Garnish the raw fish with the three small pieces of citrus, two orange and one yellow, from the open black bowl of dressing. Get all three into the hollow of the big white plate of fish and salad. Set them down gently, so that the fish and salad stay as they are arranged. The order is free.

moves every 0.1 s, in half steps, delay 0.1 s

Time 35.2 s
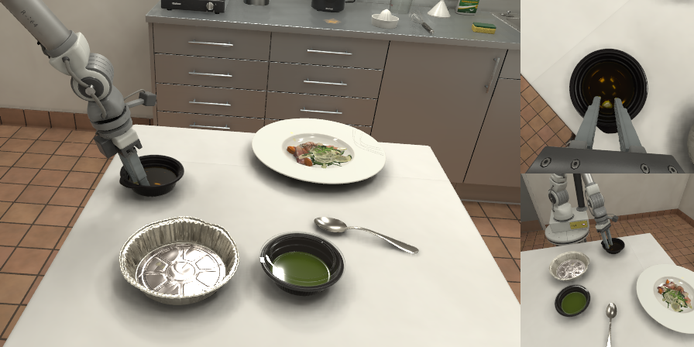C531 R448638452522596519566500425024e383512417

R496500498
R498500499500500500497
hold
hold
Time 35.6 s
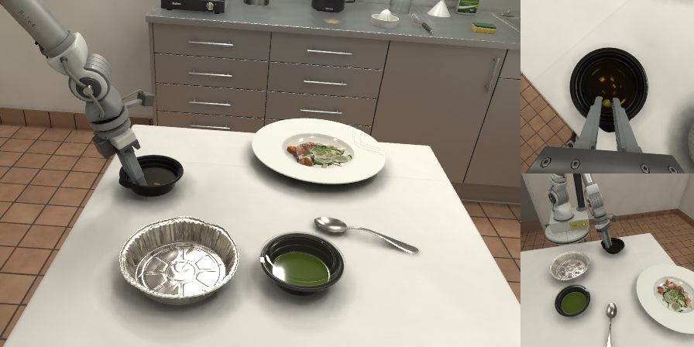C531 R447638452522596519566500425020e383512417

R500500500500500500497
hold
R500500500500500500496
R500500500500500500509
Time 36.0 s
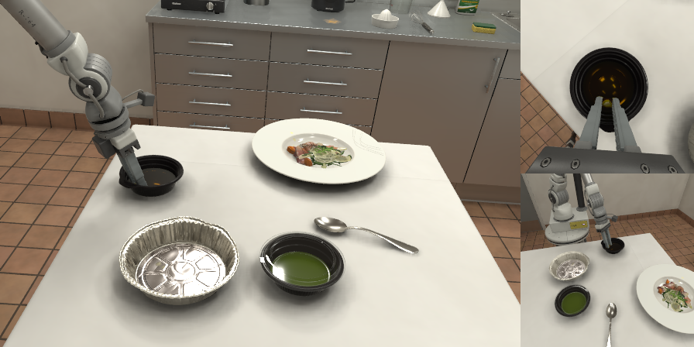C531 R447638452522596519566500425018e383512417

hold
hold
hold
hold
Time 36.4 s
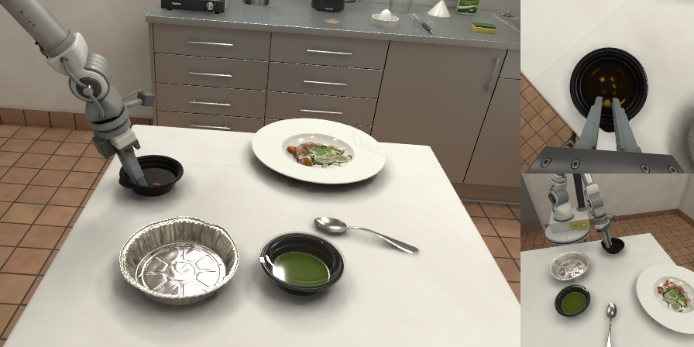C531 R447638452522596519566500425019e383512417

R498490499
R497476497
R494460493
R491452491
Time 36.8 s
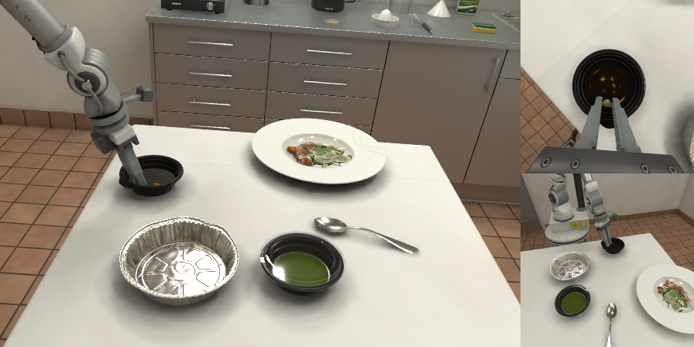C531 R447634451522596519566500425019e379510415

R491454491
R492464492
R497480497
R498494499
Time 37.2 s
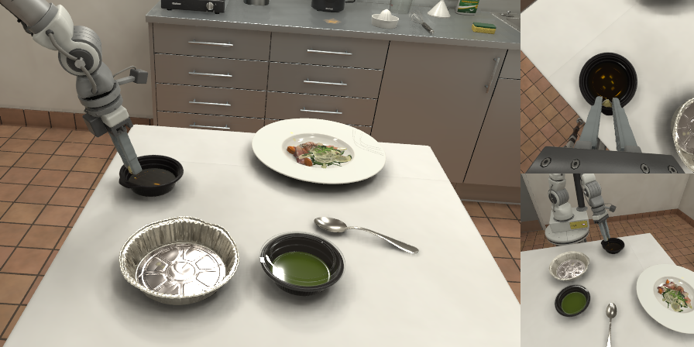C531 R445626450522596519566500425019e373507411

hold
hold
R521492512504502495500
R545484522509504491500
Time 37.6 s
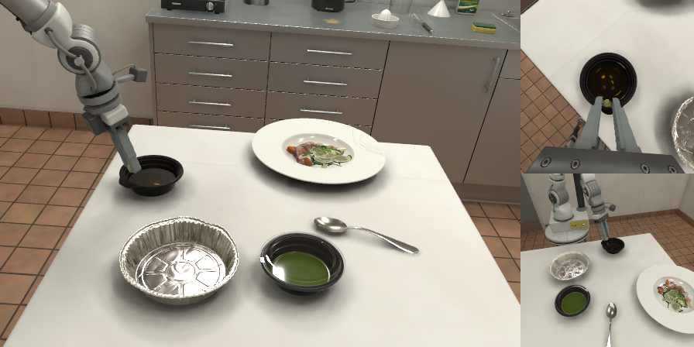C531 R446625450523595520566500425019e374508411

R571478536513506486500
R590478544514506482500
R601482549515508481500
R601486549515508481500
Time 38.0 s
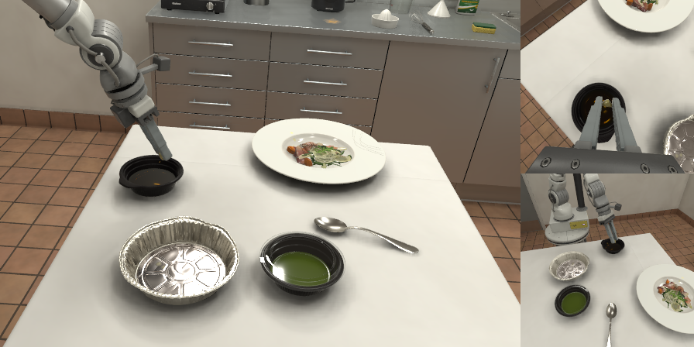C531 R464621459535589528562500422019e381511415

R602492547514508482500
R603496548514508482500
R602500547511508485500
R602502546508508486500
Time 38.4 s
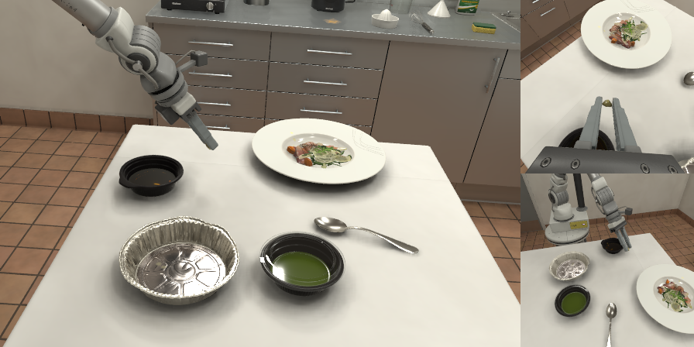C531 R487620469547582533557500418019e393518420

R600506545508508488500
R601512543508508488500
R599520542507508490500
R596530540505506494500
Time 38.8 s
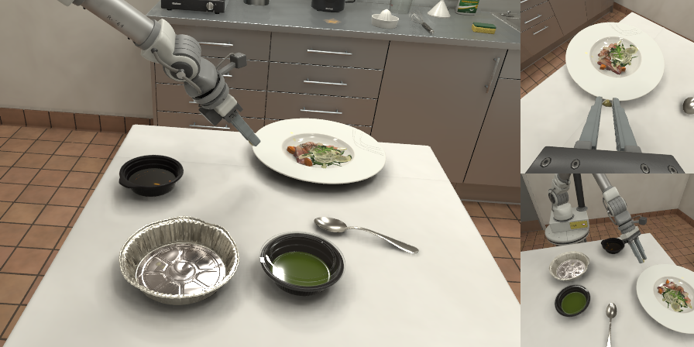C531 R508622478555576534553500415019e405530429

R588542539502504495500
R574550535502504496500
R551546527
R531536518
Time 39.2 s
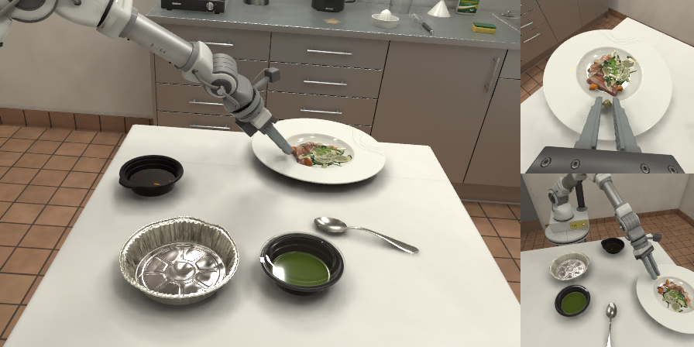C531 R524632485557575534551500414019e416547436

R518520508
R511514505500500500510
R505506504500500500507
hold
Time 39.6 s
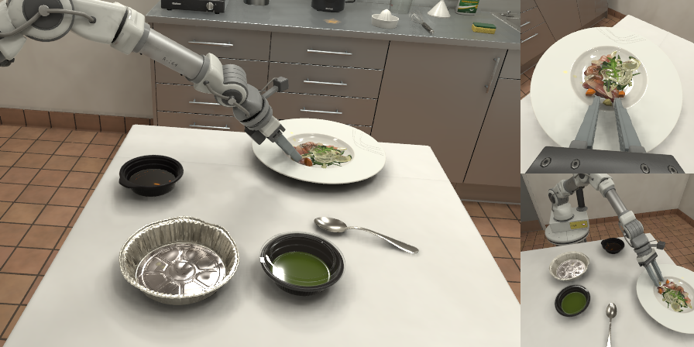C531 R527635487557575534550500414026e418551437

hold
hold
hold
R492488494e496482489
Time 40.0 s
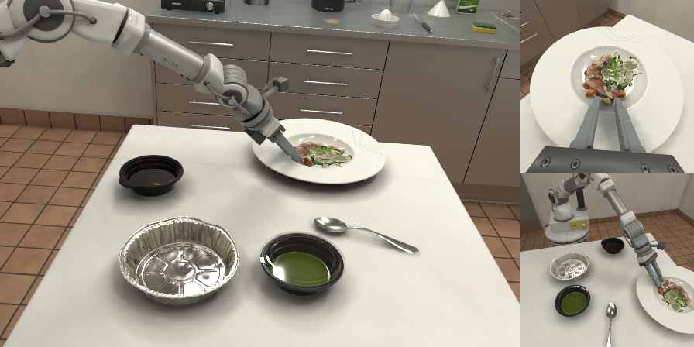C531 R527635487557575534550500414026e418551438

R483472490e488466484
R474446484
R469428482500500500540
R471410483500500500540
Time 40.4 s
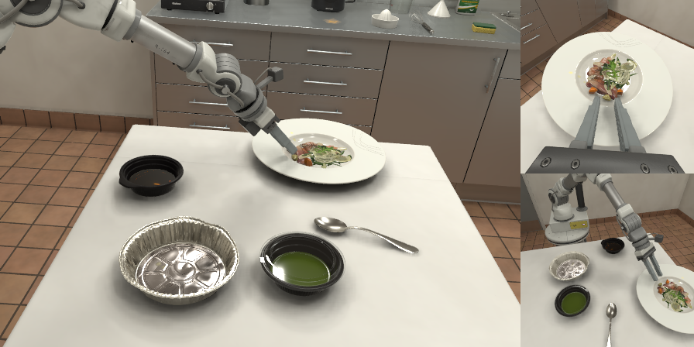C531 R522625484558574534550500414030e413541434

R477406488500500500540
R486420492500500500536
R494440495
R499470497
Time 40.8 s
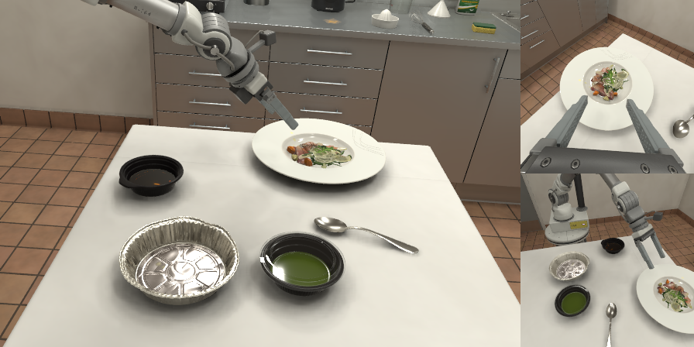C531 R518608482558574534550500414080e406532432

hold
R500500500
hold
hold
